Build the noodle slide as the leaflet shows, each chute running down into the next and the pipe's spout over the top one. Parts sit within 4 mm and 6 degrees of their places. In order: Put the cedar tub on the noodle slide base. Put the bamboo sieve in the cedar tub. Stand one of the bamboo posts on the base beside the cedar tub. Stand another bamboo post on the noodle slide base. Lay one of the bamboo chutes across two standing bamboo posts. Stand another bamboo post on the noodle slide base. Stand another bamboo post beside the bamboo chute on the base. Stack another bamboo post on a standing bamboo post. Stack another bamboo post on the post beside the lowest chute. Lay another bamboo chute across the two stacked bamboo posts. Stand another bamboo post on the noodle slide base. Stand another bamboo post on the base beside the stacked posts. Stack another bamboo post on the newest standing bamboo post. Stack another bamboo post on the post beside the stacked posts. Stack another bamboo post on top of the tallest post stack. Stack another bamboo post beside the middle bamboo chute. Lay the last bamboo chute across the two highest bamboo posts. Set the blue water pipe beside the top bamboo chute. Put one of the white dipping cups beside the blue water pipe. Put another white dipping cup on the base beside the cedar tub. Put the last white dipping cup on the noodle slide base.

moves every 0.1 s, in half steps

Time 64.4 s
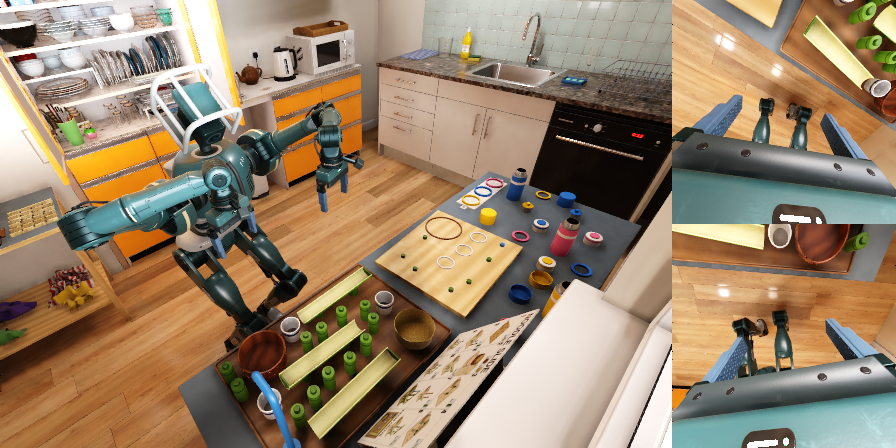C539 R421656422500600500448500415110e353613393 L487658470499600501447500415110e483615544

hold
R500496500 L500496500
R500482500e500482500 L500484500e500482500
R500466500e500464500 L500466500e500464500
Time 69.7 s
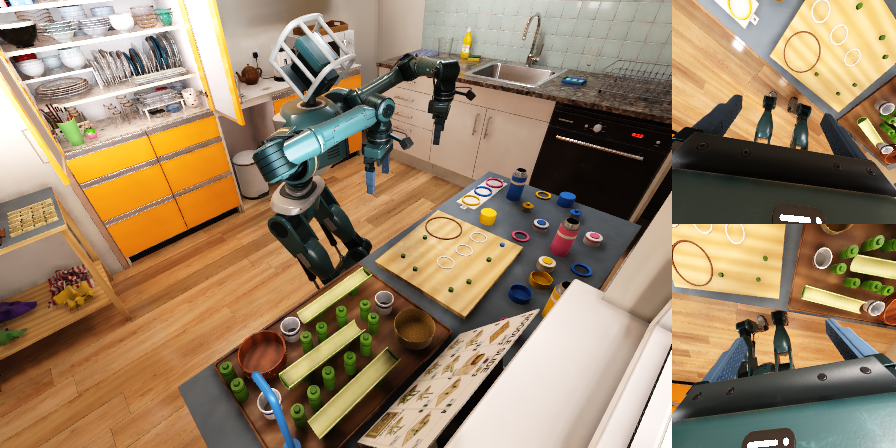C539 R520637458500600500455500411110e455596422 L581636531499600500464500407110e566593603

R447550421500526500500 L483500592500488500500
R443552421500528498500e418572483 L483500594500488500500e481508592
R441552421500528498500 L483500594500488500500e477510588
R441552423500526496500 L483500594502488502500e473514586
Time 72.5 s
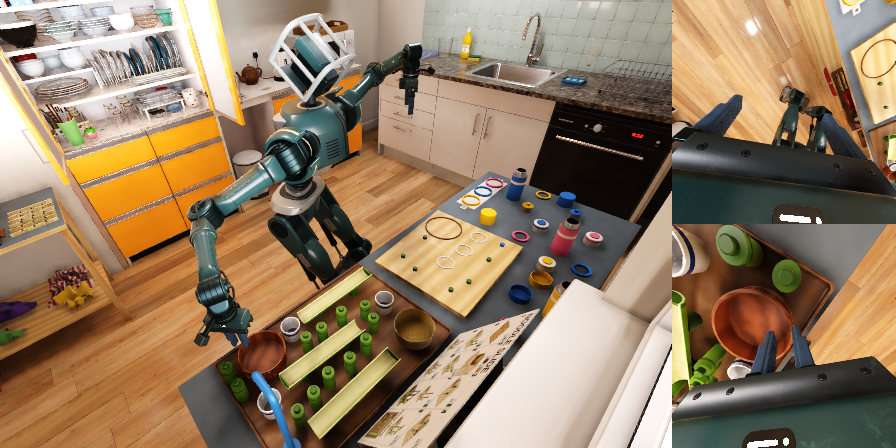C539 R418710379506600499401506515022e391651451 L568636602499600500494500400110e538614662

hold
R500498500
hold
R498502500
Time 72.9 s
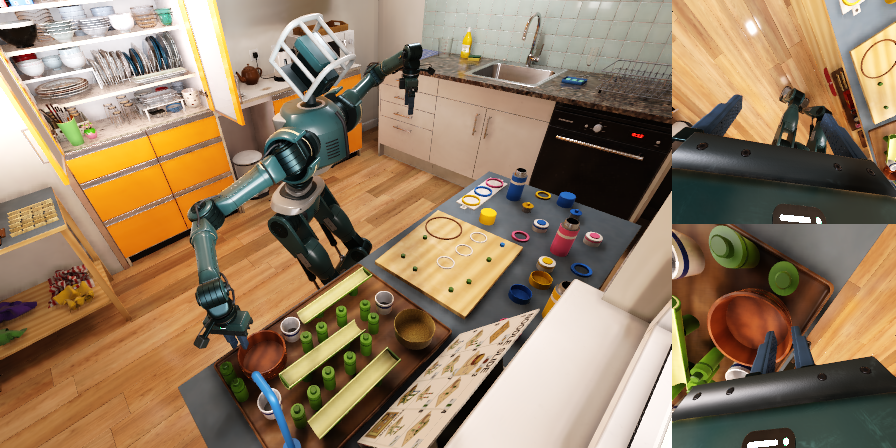C539 R418712379506600499401506516022e391651451 L568636602499600500494500400110e538614662

R494510502e502510502
R492524504
R494546502
R496554500
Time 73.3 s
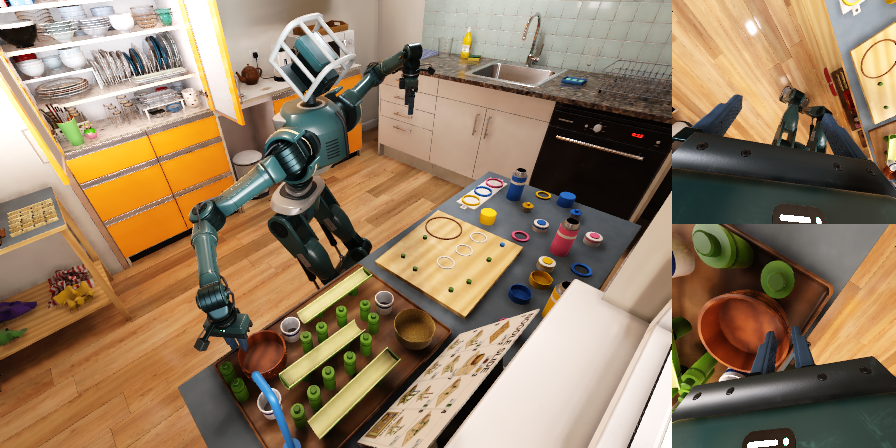C539 R416717379506600499401506516022e391653451 L568636602499600500494500400110e538614662

R500538498
R500518500
hold
hold
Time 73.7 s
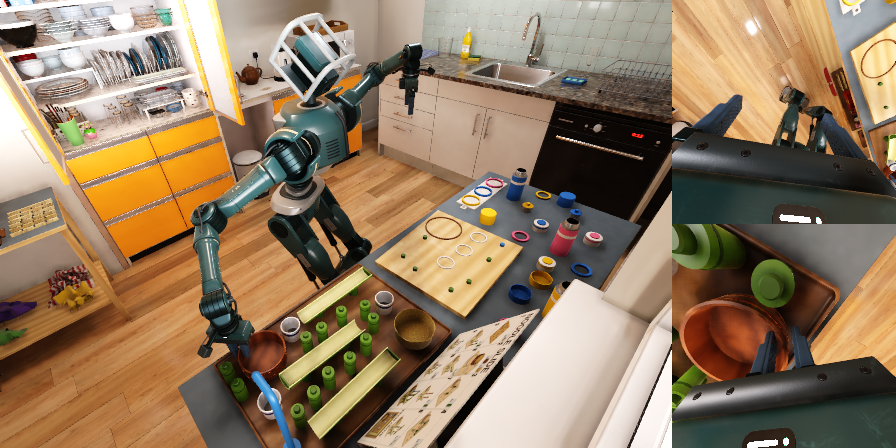C539 R416722379506600499401506516022e392654451 L568636602499600500494500400110e538614662

R500500500500500500478
hold
hold
hold
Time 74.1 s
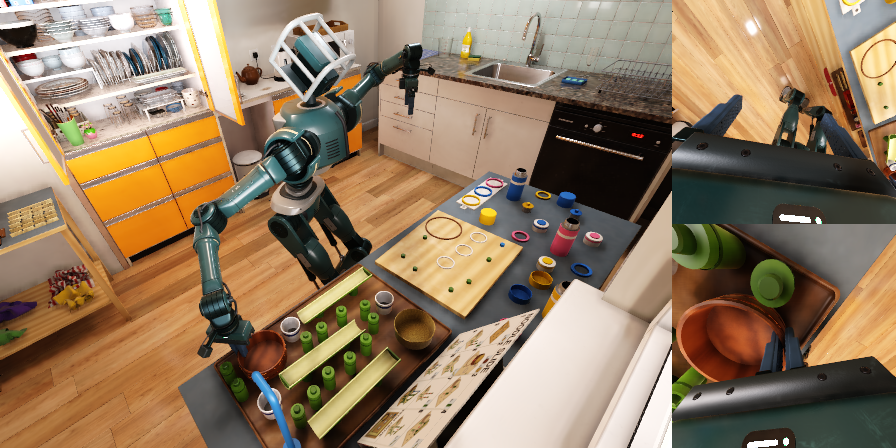C539 R416722379506600499401506516006e392654451 L568636602499600500494500400110e538614662

hold
hold
hold
hold
R500476500e498500504
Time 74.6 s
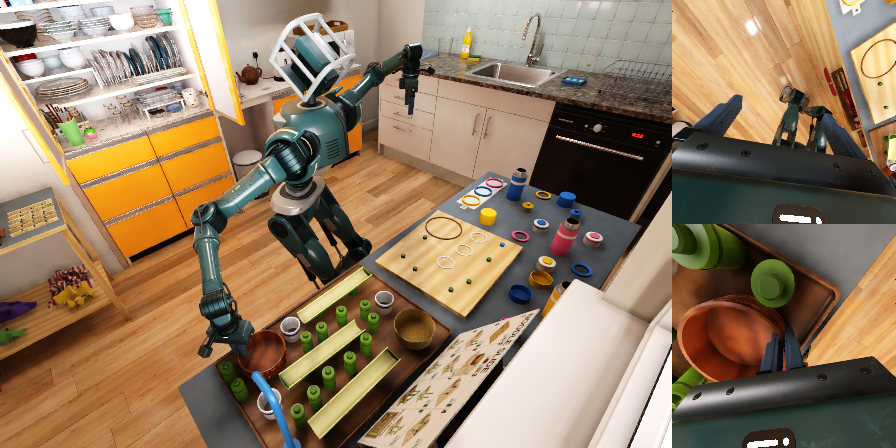C539 R416722379505600499401506516005e392654451 L568636602499600500494500400110e538614662

R500448500e492490506
R500418500e488478504
R502402504e488472502
R514406512e488476508
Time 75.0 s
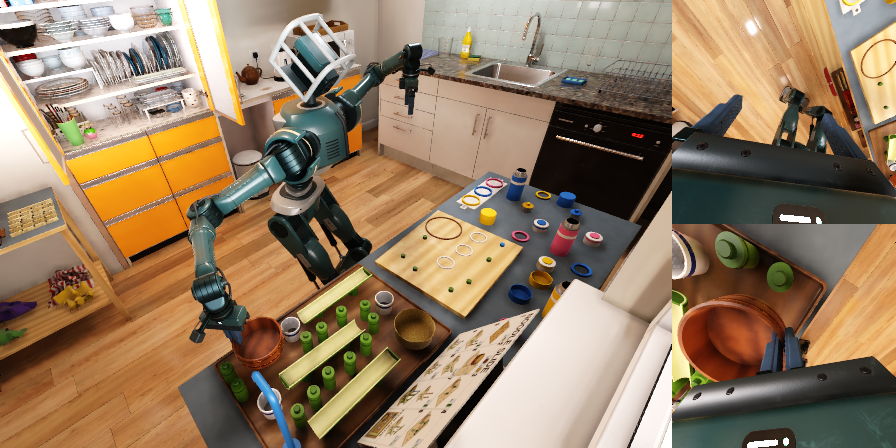C539 R417705380506600499401506516005e390650452 L568635602499600500494500400110e538614662

R532426526e490484508
R551454543500498500500e490496514
R569476555500496500500e492504516
R581494565502496500500e496508512
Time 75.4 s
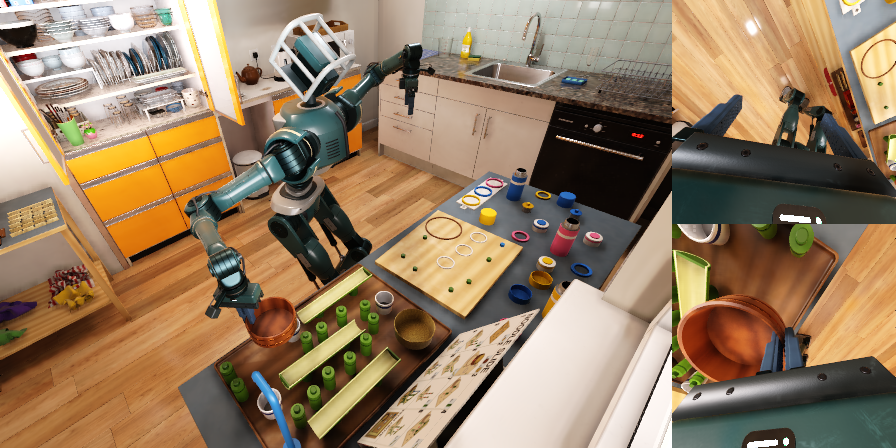C539 R428696389505600498401505515005e388649454 L568636602499600500494500400110e538614662

R587502569502496500500e498510508
R589506571500496498500e502508502
R589504571500496498500e504508498
R589504571502496498500e510504486
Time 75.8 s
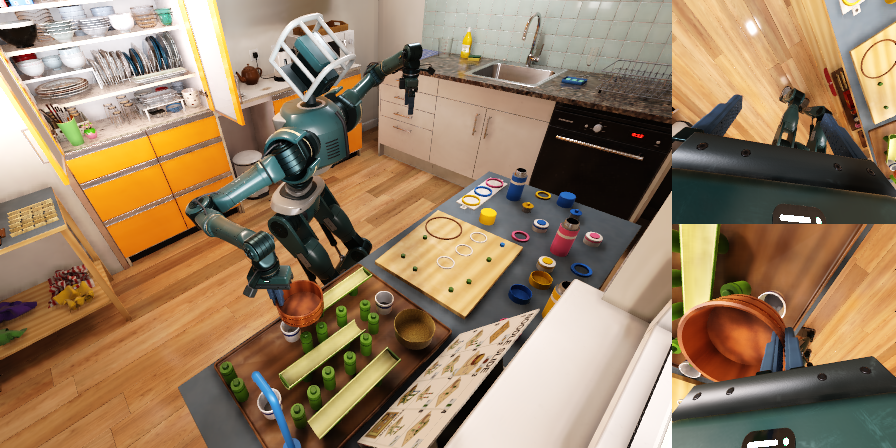C539 R447697404505600499401505512005e388650455 L568635602499600500494500400110e538614662

R591504571502494500500e514502476
R591504571e518500468
R591504571500496498500e526496460
R591506571500496498500e533492450
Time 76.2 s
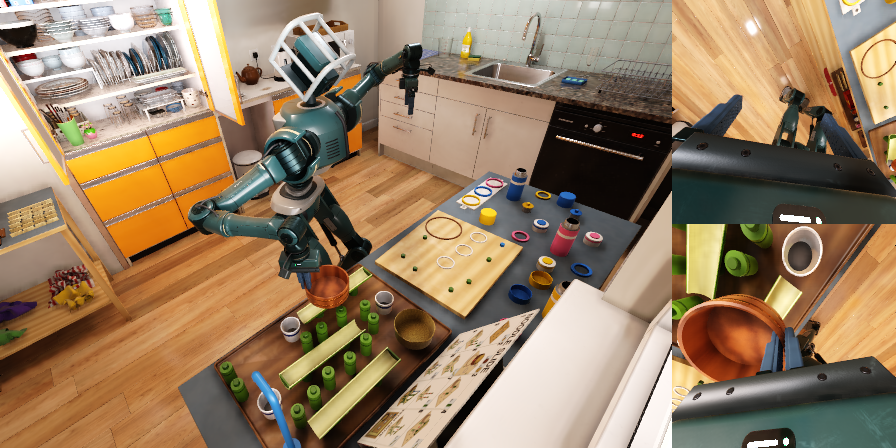C539 R466698419505600499401505509005e392650448 L568636602499600500494500400110e538614662

R589504571502496498500e543484441
R589504571502496500500e555474429
R591504569500496500500e571444415
R591506569500494500500e589422409
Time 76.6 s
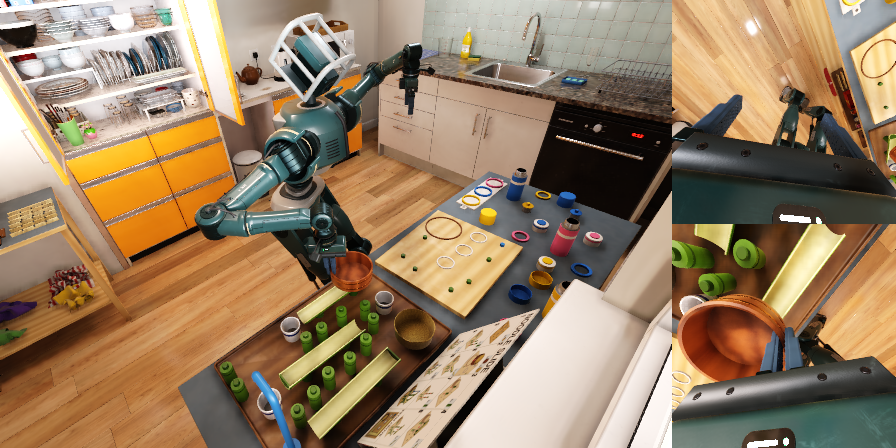C539 R482699432505600499400505506005e404643433 L568636602499600500494500400110e538614662

R589506571e611420413
R591506571500496498500e629432428
R591506573500496498500e643446440
R591506571500496498500e647460456
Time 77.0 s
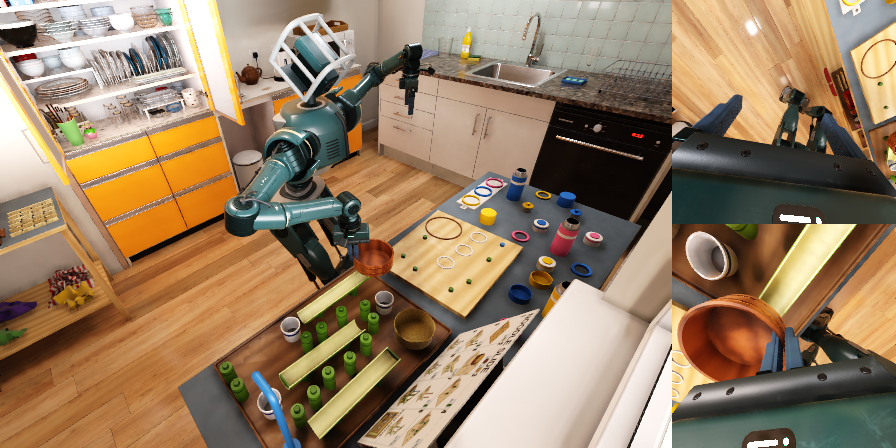C539 R503701449505600499400505503005e431628418 L568636602499600500494500400110e538614662

R593506571502496498500e652468476
R593506573502496498500e652476492
R593504571500496498500
R591504571500494498500
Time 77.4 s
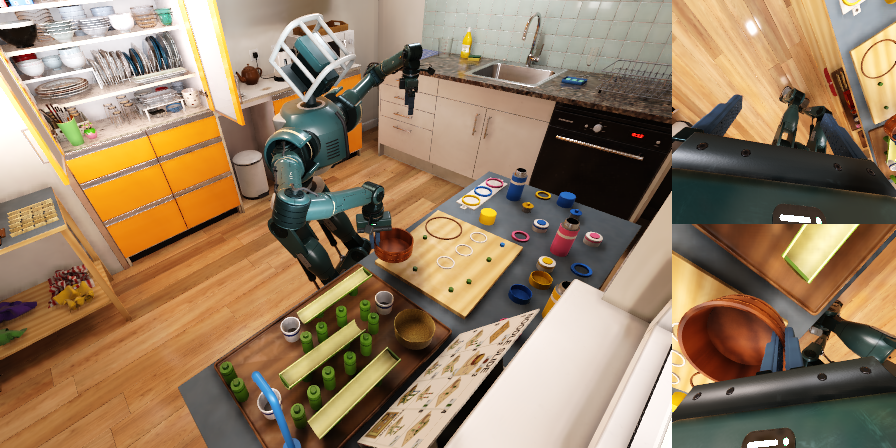C539 R522702464505600499400505500005e463623415 L568636602499600500494500400110e538614662

R591504571
R591504571502496498500
R591504571502496500500
R589504569500496498500e603500555
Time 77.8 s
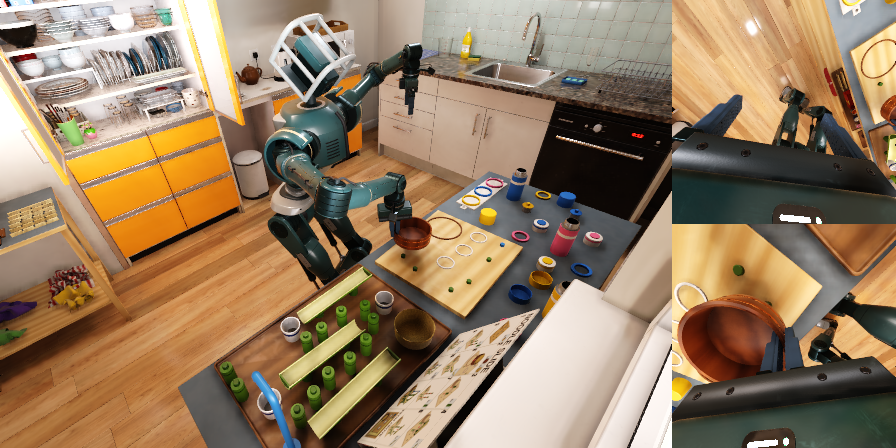C539 R540703479505600500400505497005e488623423 L568636602499600500494500400110e538614662

R589506569500496498500e599502565
R589506571500496498500
R589506571500494500500
R589504571
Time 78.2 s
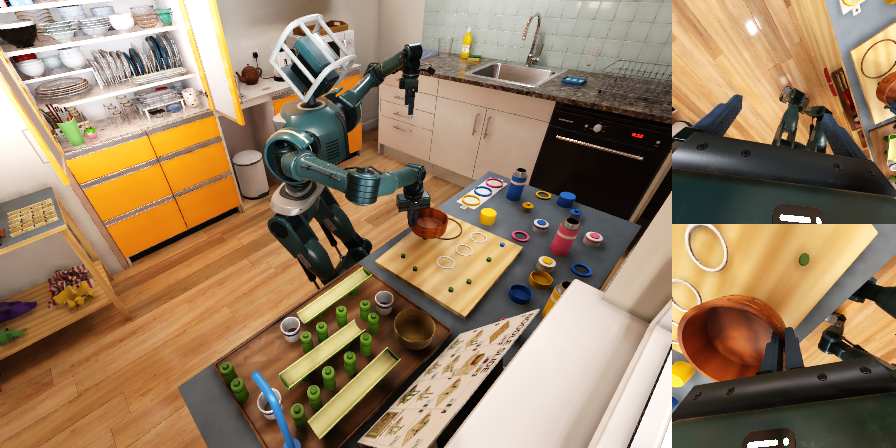C539 R557705492505600500400505494005e508625438 L568636602499600500494500400110e538614662

R587506569500496498500
R579512563502496498500
R569518553502496498500
R548532535500498498500 L500500500
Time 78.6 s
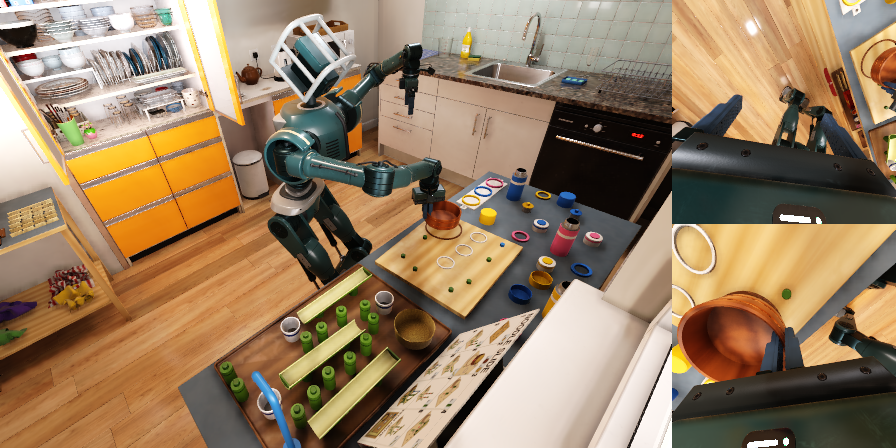C539 R575708507505600501401505491005e520630454 L568636602499600500494500400110e538614662

R528542518
R512532504
hold
hold
hold
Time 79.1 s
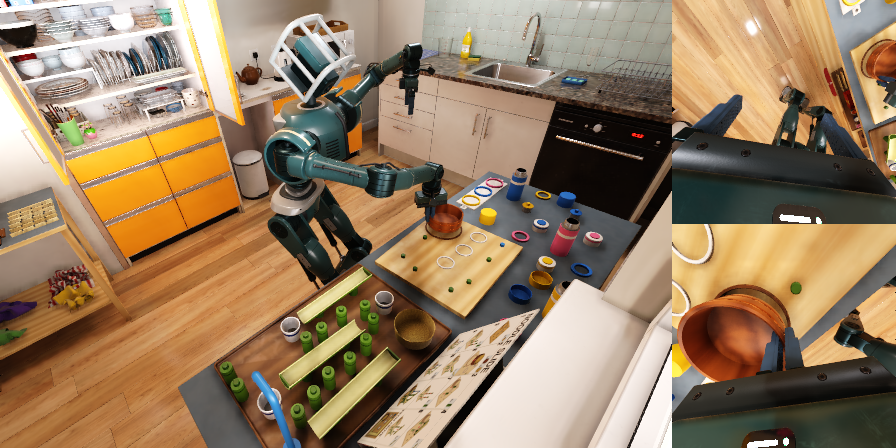C539 R577713508506600500401506491005e522634459 L568636602499600500494500400110e538614662

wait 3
R500498498
hold
hold
R500500500
hold
R502510500
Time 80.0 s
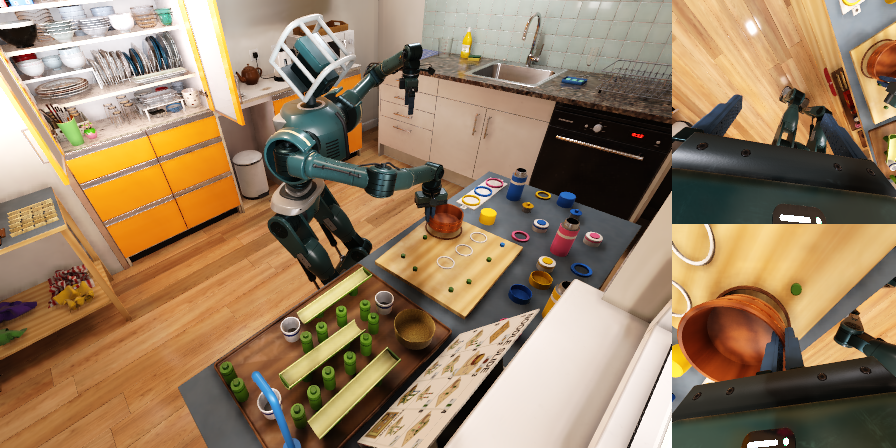C539 R577713508506600500401506491005e522634458 L568636602499600500494500400110e538614662

R502528498
R502536498500500502500
R502528500
R502516500
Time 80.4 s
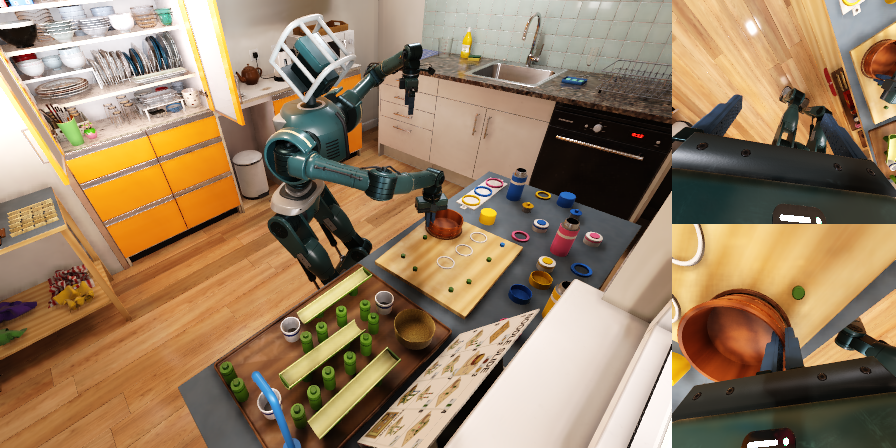C539 R578719508505600500401505491005e523637460 L568636602499600500494500400110e538614662

R500510500
R500506500
hold
hold
R500500500
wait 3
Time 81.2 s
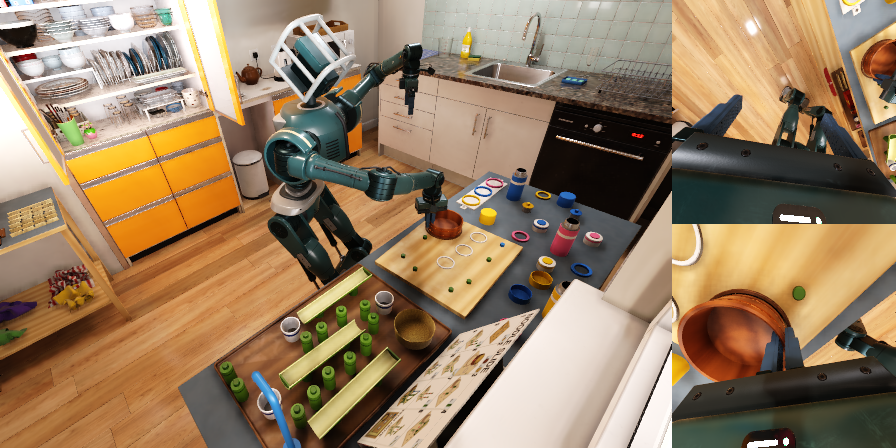C539 R577720508505600500401505491005e523638460 L568636602499600500494500400110e538614662

R500500500500500500512
hold
hold
hold
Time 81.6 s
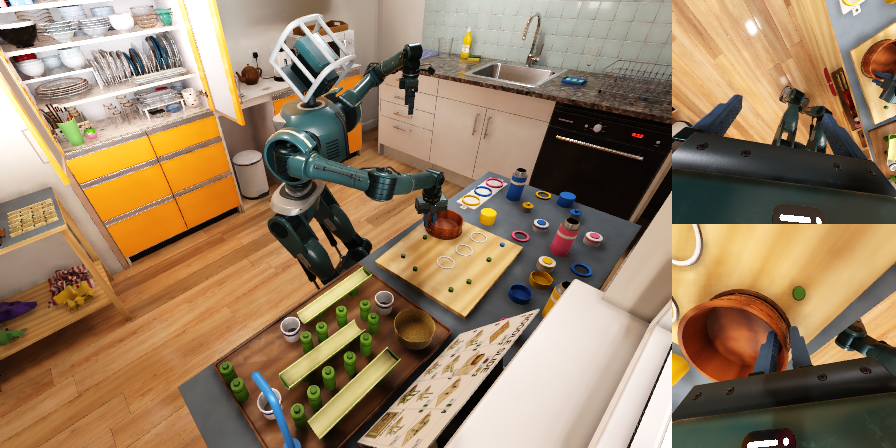C539 R577720508505600500401505491017e523638460 L568636602499600500494500400110e538614662

R500492500
R500472500
R498450496
R494428490
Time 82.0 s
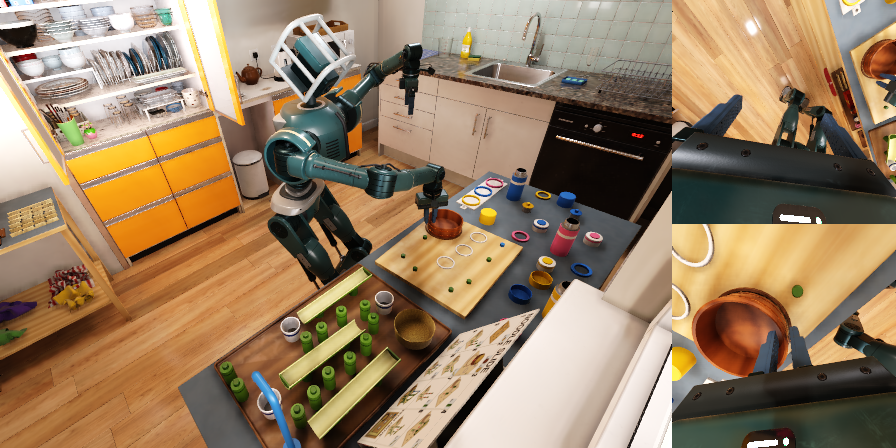C539 R577713507505600500401505491017e522635459 L568636602499600500494500400110e538614662

R488424476500500500503
R479440452
R469466430
R461486412
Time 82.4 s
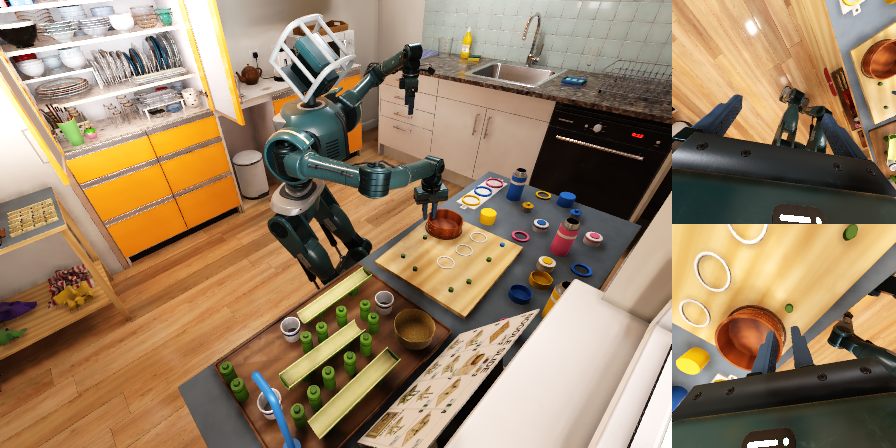C539 R572702496505600500401505491020e517627449 L568636602499600500494500400110e538614662

R457498401500500500500
R455502395
R455504395
R455504397500500500500e427494439
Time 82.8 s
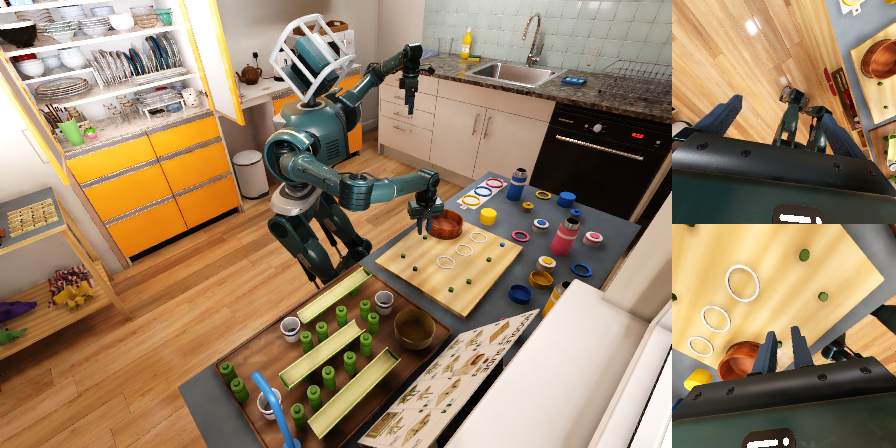C539 R563702474505600500401505491020e503626433 L568636602499600500494500400110e538614662

R455504397e425494445
R457504397e427496453
R457504397500500500500e423498457
R455502397
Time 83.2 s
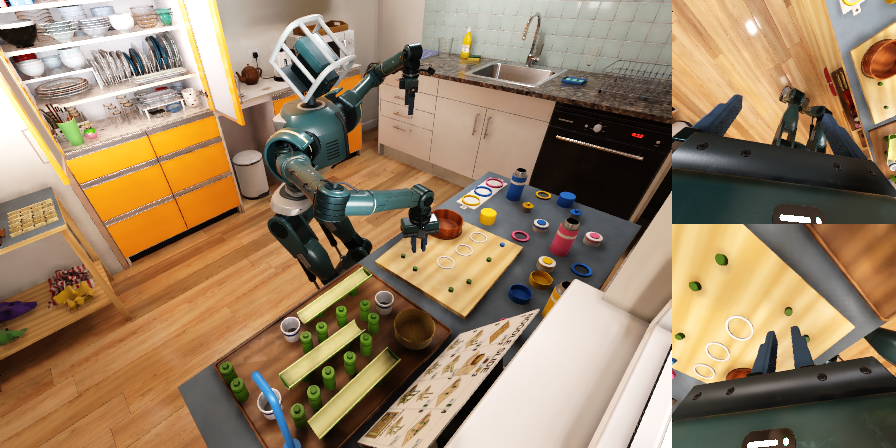C539 R555703455506600501401506491020e487625423 L568636602499600500494500400110e538615662

R455502395
R455504395500500500500
R455504397
R455504397
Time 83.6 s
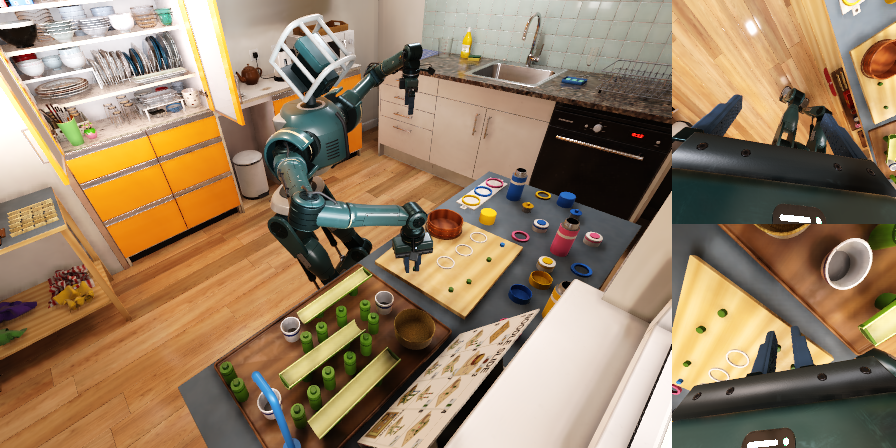C539 R544703431506600501401506491020e472627417 L568636602499600500494500400110e538614662

R457504395e444498489
R457504397500500498500
R457502397
R455504397
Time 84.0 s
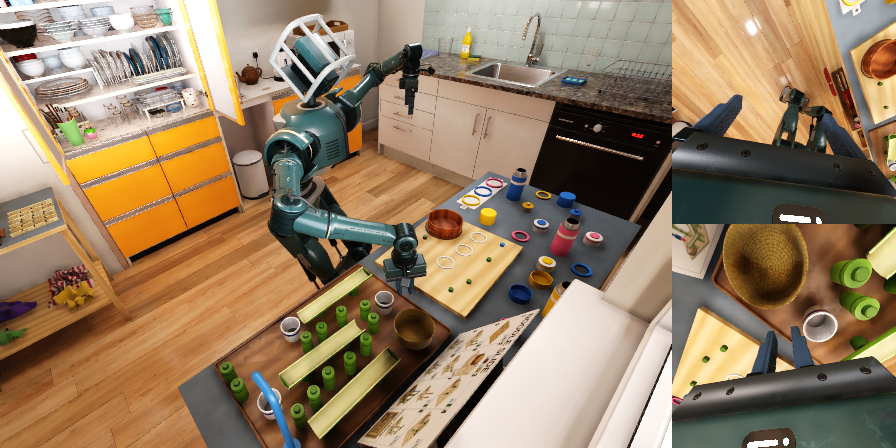C539 R535704409507600501401507491020e460627415 L568636602499600500494500400110e538614662

R457506401
R461512412
R471522430
R481538454
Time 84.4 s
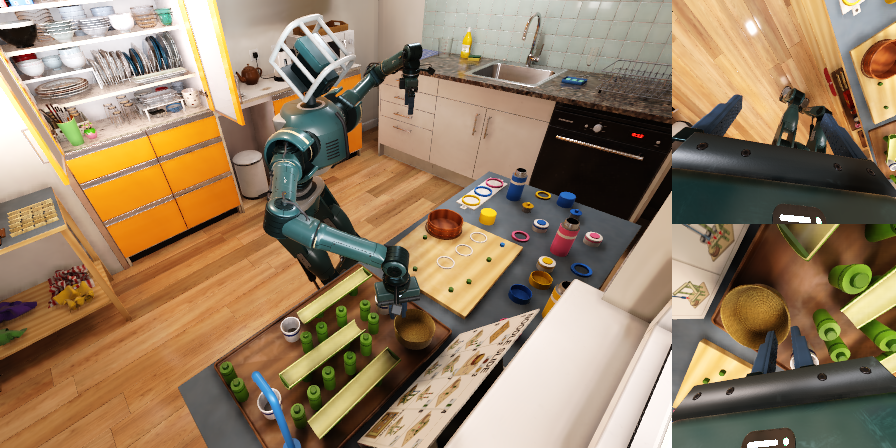C539 R528707393506600501401507491020e456629415 L568636602499600500494500400110e538614662

R490540474498500498500
R496524490
R500506498
hold
hold
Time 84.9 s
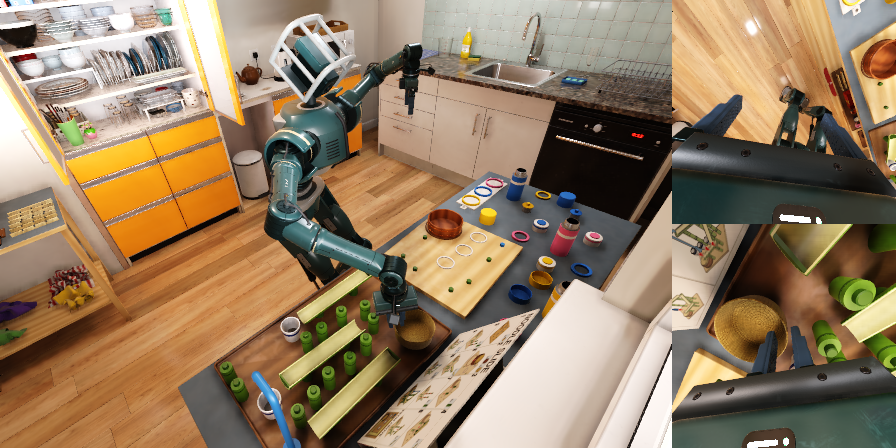C539 R527712390507600501401507490020e456631415 L568636602499600500494500400110e538614662

hold
hold
R502500502
hold
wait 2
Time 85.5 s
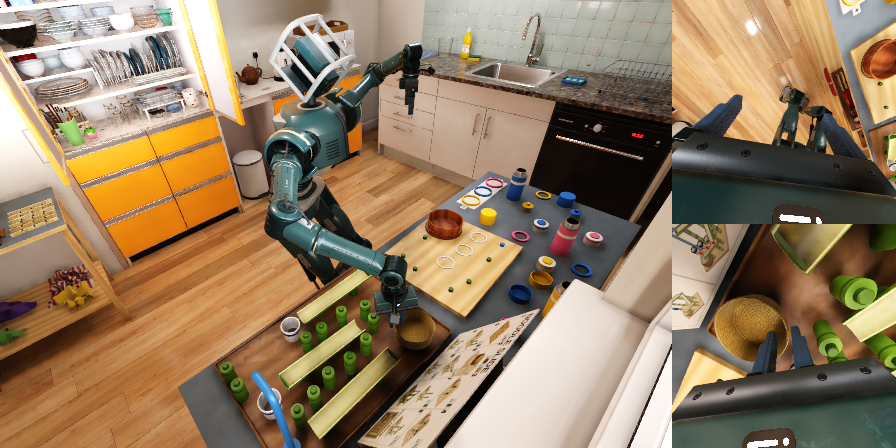C539 R527712390507600500401507490020e457631415 L568636602499600500494500400110e538614662

R498514498
R496528496
R496526498
hold
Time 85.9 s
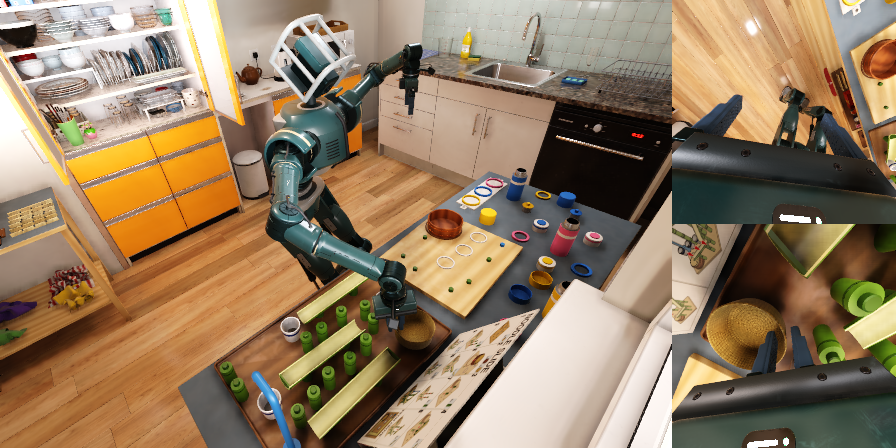C539 R526716390507600501401507490020e457632415 L568636602499600500494500400110e538614662

R500504500
R500506500500500500479
R500506500
hold
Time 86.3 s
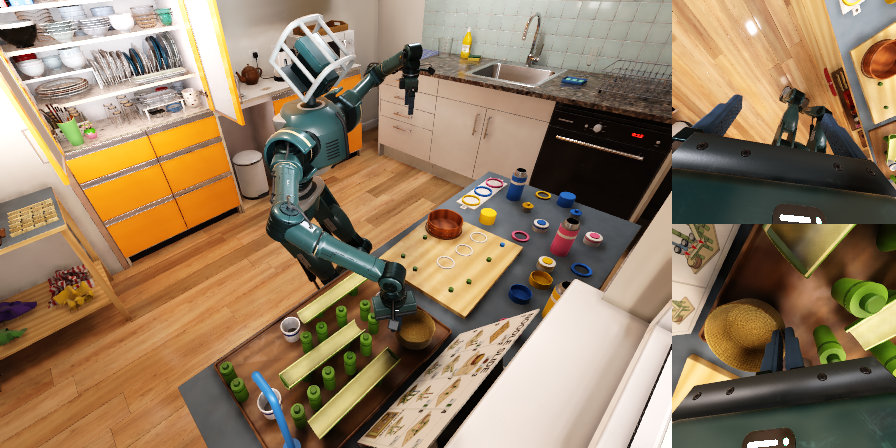C539 R526717390507600501401507490003e457633415 L568636602499600500494500400110e538614662

hold
hold
hold
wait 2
R500478500
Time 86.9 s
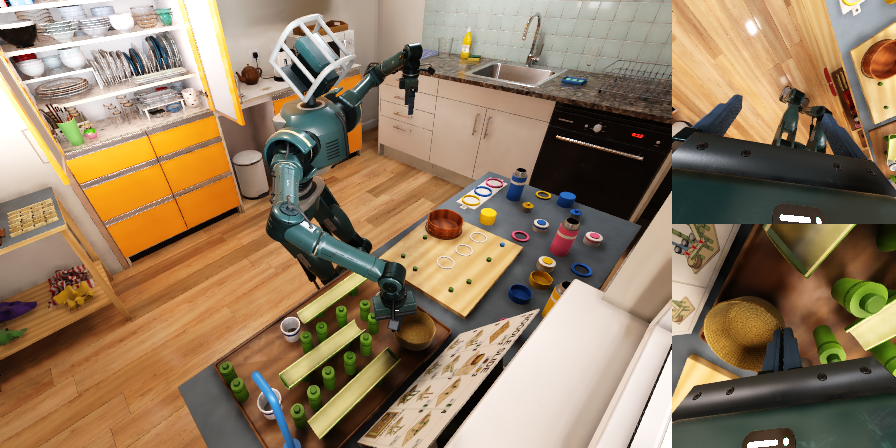C539 R526717390507600501401507490002e457633415 L568636602499600500494500400110e538614662

R502454502e490478498
R508434516
R516434536
R525450560
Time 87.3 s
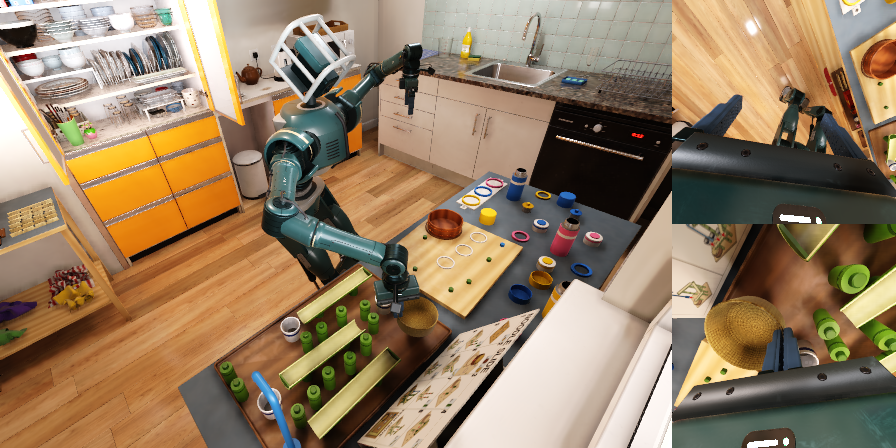C539 R529704395507600500401507491002e455628415 L568636602499600500494500400110e538614662

R535468578
R541480593
R545486601
R545488603
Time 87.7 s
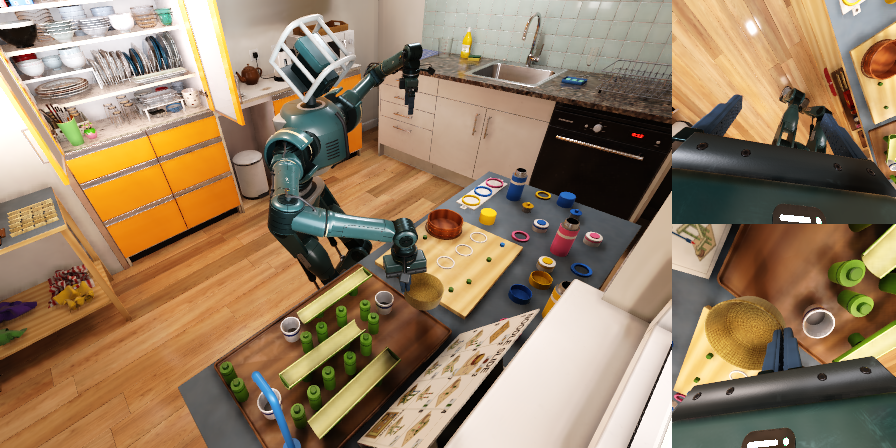C539 R537700415507600500401507491002e459627415 L568636602499600500494500400110e538614662

R545488601e550488507
R545488601e560482511
R547486601e562488513
R545488601500500502500e566490517
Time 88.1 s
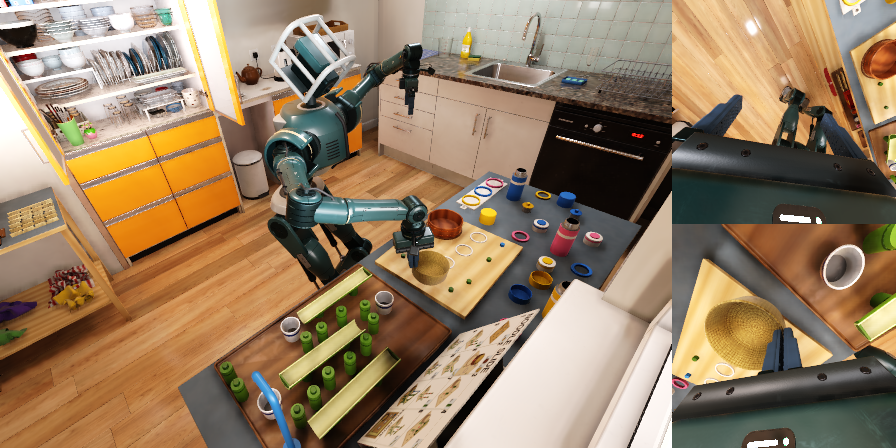C539 R546698433507600500401507491002e470624417 L568636602499600500494500400110e538615662

R545488601
R545488601
R545486601
R545486601
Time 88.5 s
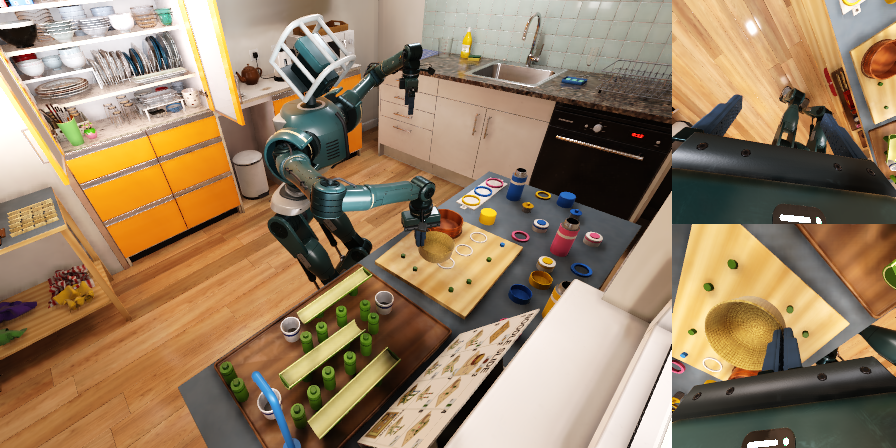C539 R556695457507600500401507491002e485622422 L568636602499600500494500400110e538614662

R545488601
R545488601
R545488601e573486555
R547486601e571486561
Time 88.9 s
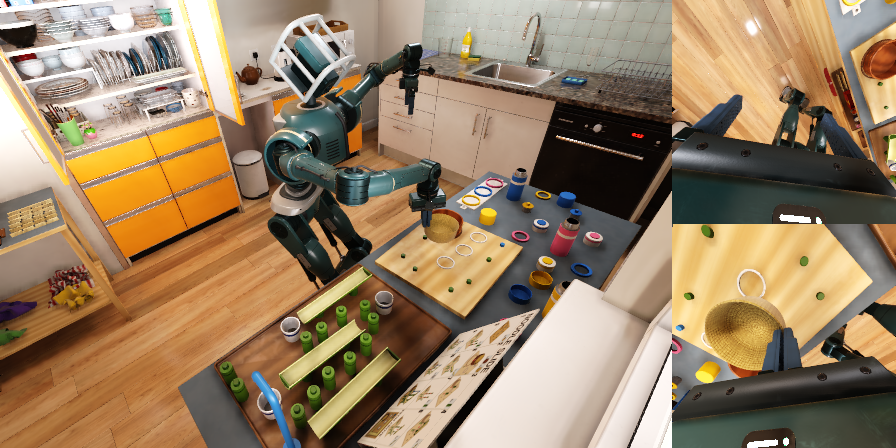C539 R566692478507600500401507491002e501621432 L568635602499600500494500400110e538614662

R547486601
R545486601
R543488599
R539500586
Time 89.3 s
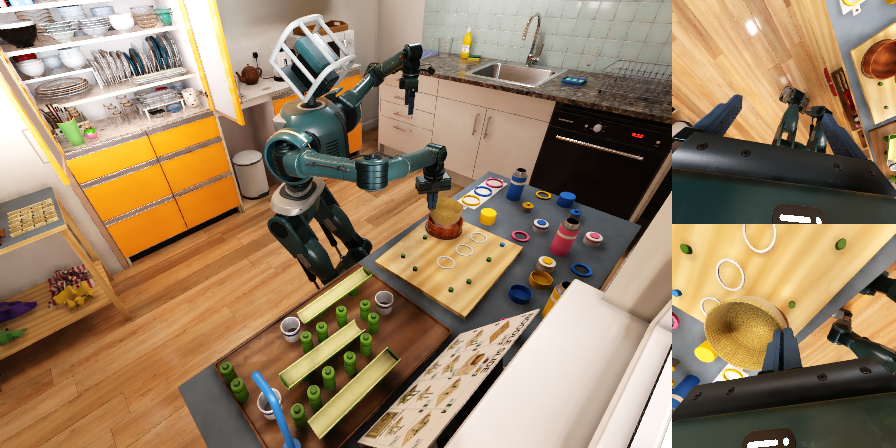C539 R574690496507600500401507491002e515620447 L568636602499600500494500400110e538614662

R533514572
R521532548
R514540528
R506530510
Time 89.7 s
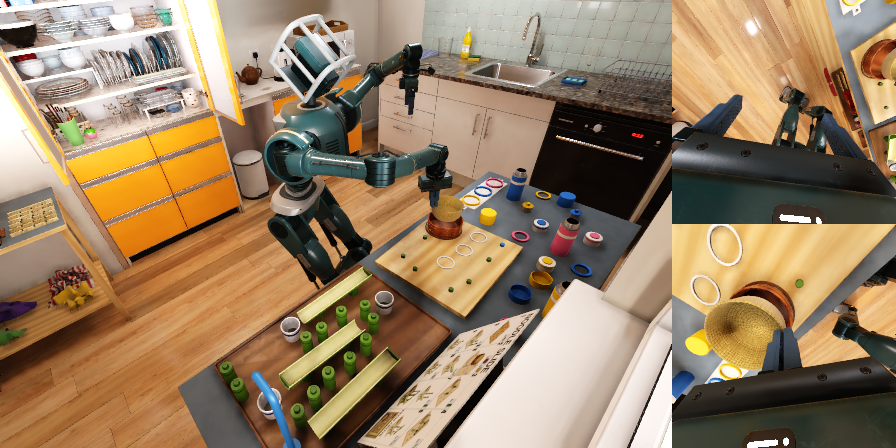C539 R579696508507600500401507491002e522624457 L568636602499600500494500400110e538614662

hold
hold
hold
R500514502504500496500
R500530504506500492500
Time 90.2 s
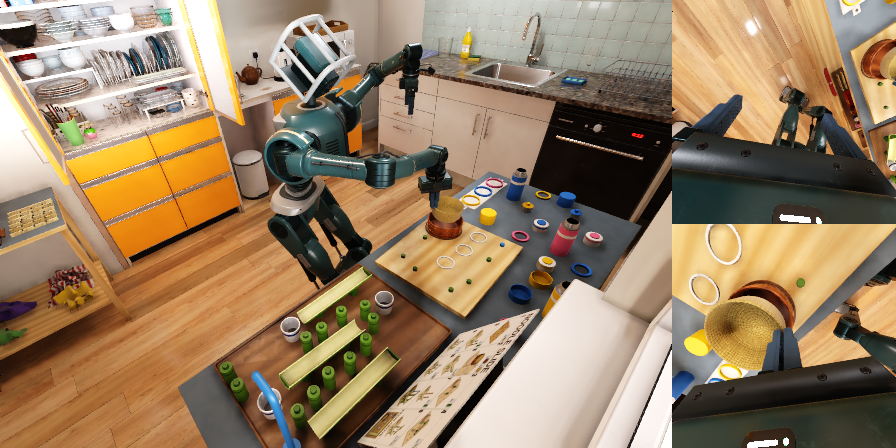C539 R579697508507600501401507491002e522625457 L568636602499600500494500400110e538614662

R500544504
R500548500502500498500
R500550500
R502544500
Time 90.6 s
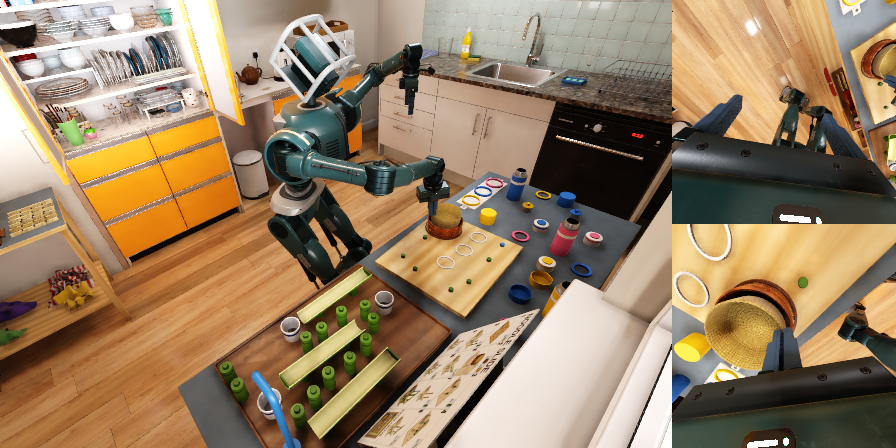C539 R579707509510599504401511491002e521631456 L568636602499600500494500400110e538615662

R500532500
R500516500
R500506500
hold
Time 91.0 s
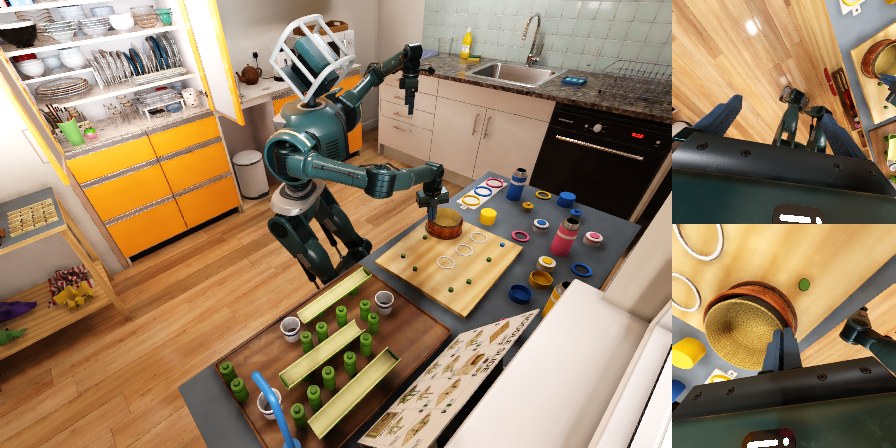C539 R579712509510599504401511491002e522634457 L568636602499600500494500400110e538615662

hold
hold
R500500500500500500512
hold
hold
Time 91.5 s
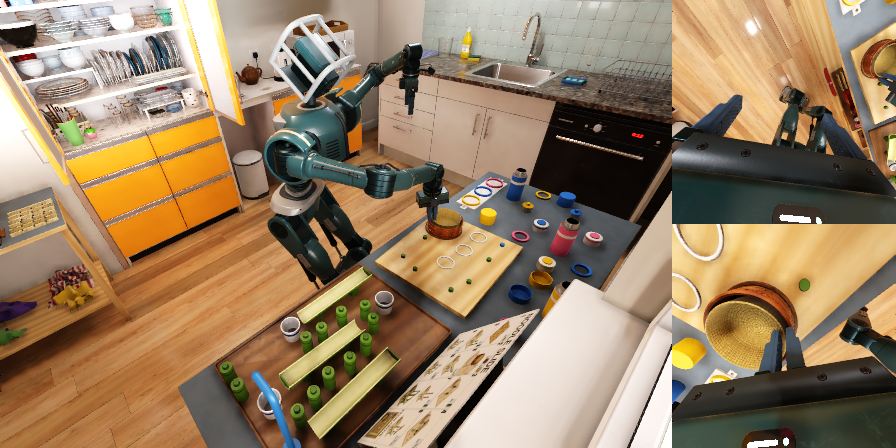C539 R579712509511599504401511491012e522634457 L568636602499600500494500400110e538615662

hold
R498486500
R498464500
R490444492
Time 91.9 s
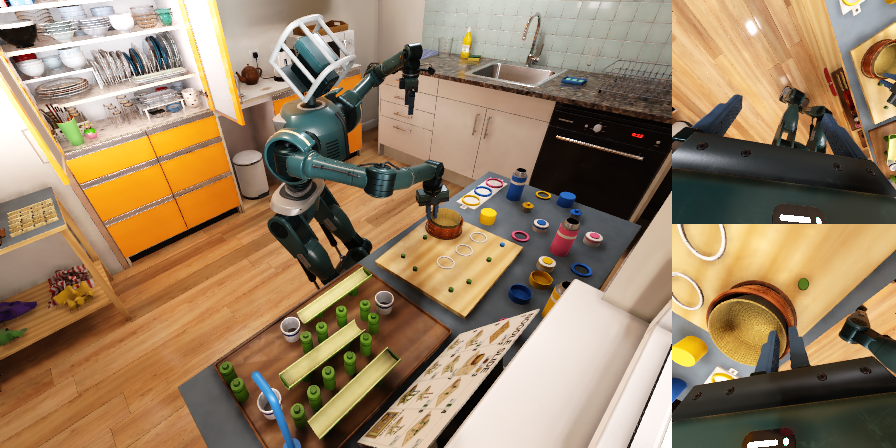C539 R579710509510599504401511491014e521632456 L568636602499600500494500400110e538615662

R472438476498502500500
R453448457
R435470441498504502500e453464433
R423490431496506502533
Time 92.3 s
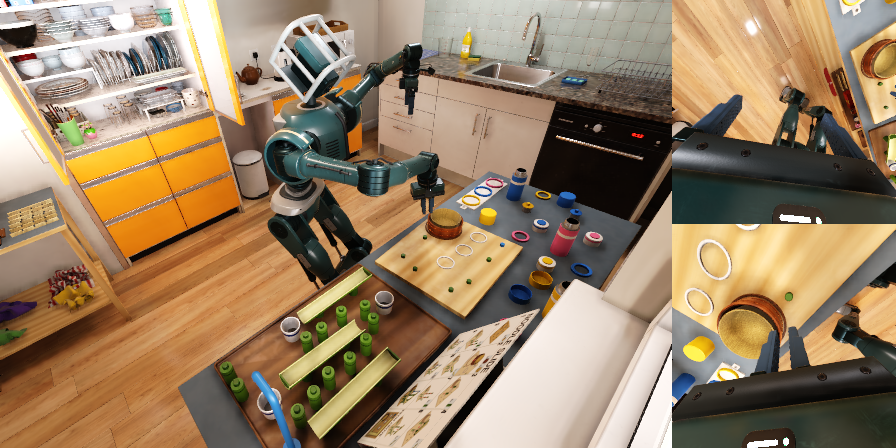C539 R570698501511599502401511492014e515624446 L568636602499600500494500400110e538614662

R415498427496506502500
R411502425496506502500
R413502423496506502500
R413502423496506504500
